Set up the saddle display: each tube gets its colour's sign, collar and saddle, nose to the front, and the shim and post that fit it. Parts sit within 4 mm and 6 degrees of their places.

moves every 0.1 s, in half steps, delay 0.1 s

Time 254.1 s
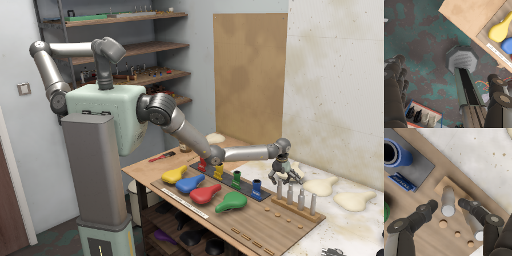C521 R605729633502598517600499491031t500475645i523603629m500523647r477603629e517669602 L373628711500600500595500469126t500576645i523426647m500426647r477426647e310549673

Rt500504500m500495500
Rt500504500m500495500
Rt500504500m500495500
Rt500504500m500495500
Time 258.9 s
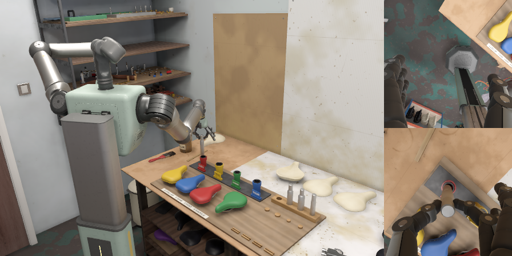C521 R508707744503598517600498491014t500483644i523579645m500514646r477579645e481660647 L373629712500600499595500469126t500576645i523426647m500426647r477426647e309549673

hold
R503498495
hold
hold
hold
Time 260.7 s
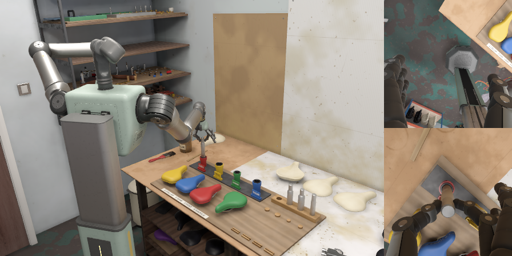C521 R509711744505599516600496491013t500483644i523579645m500514646r477579645e482659648 L373628711500600500595500469126t500576645i523426647m500426647r477426647e310549673

hold
hold
hold
hold
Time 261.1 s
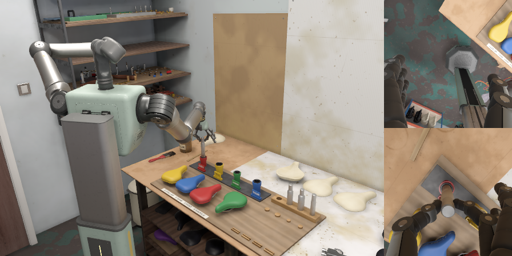C521 R509711744505599515600496491013t500483644i523579645m500514646r477579645e482660648 L373629712500600499595500469126t500576645i523426647m500426647r477426647e310549673

Rt500518492i500499500m500471485
Rt500505498i500499500m500491497
Rt500499500i500501500m500500501
Ri500501500m500501500
hold
Rt500499500m500500499
Rt500497500m500501499
Rm500502499
hold
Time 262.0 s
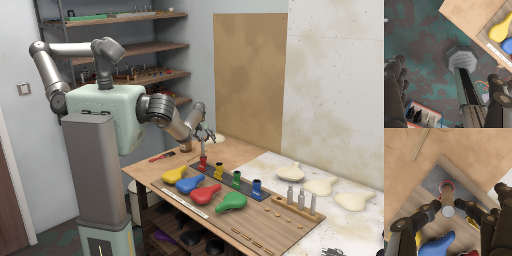C521 R509711744505599515600496491021t500479644i523579645m500518646r477579645e482660648 L373629712500600499595500469126t500576645i523426647m500426647r477426647e310549673

Ri500504498m500502500r500504498
Ri500513493m500502501r500512493
Rt500499501i500514492m500502501r500517489
Ri500513491r500515489
Ri500512491r500511492
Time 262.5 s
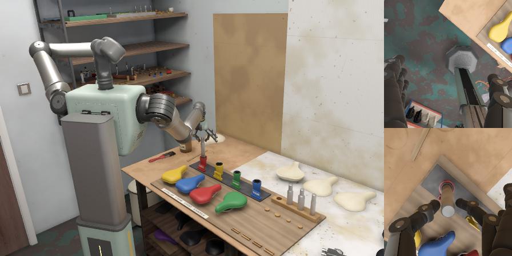C521 R509711744505599515600496491025t500478644i523591638m500520647r477592637e482660648 L373629712500600499595500469126t500576645i523426647m500426647r477426647e309549673

Rr500507494
Rr500504496
R500492496i500503497
R500476496i500502498r500504496
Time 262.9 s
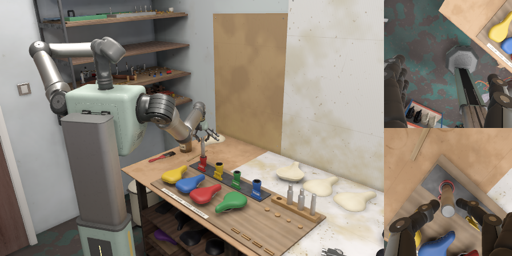C521 R509711744505599515600496491025t500477645i523600631m500521647r477599633e482660648 L373629712500600499595500469126t500576645i523426647m500426647r477426647e309549673

R499462497r500504496
R501456498
R502460497
R500476496
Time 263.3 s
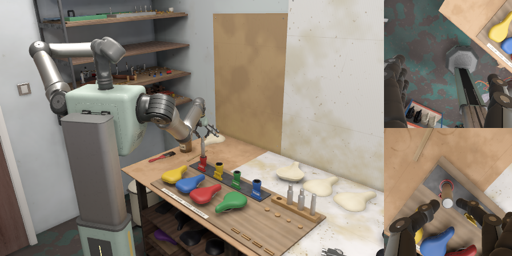C521 R509703744505599515600496491025t500477645i523602629m500521647r477598633e482659648 L373629712500600499595500469126t500576645i523426647m500426647r477426647e309549673

R499490497
Rr500504496
Rr500506494
Rt500502500m500498500r500505496
R502498497500498500500t500505500m500495500
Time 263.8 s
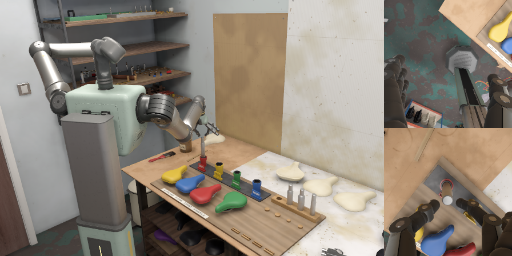C521 R509702744505599515600496491025t500477645i523602629m500521647r477598633e482659648 L373629712500600499595500469126t500576645i523426647m500426647r477426647e309549673

hold
Rt500505500m500495500
Rt500505500m500495500
Rt500505500m500495500
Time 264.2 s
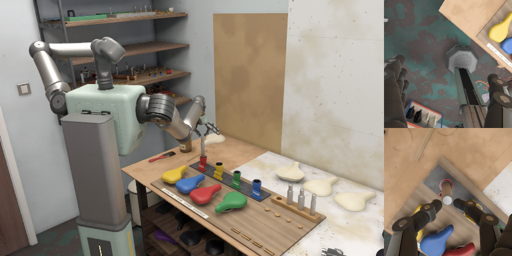C521 R509702744505599515600496492016t500482645i523602629m500516647r477602629e482658648 L373629712500600499595500469126t500576645i523426647m500426647r477426647e309549673

Rt500505500m500495500
R499500497t500505500m500495500
R499502497t500505500m500495500
R499508497t500505500m500495500
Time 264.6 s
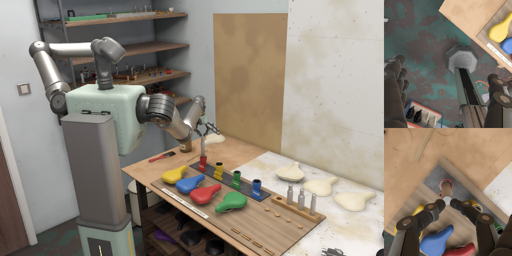C521 R509702744505599515600496492005t500487645i523602629m500510647r477603629e482658648 L373629712500600499595500469126t500576645i523426647m500426647r477426647e309549673

R500514496t500505500m500495500
R502522497t500501500m500497499
R500534496499500502500t500505497i500499501m500492496r500499501
R500542496i500498502r500498502
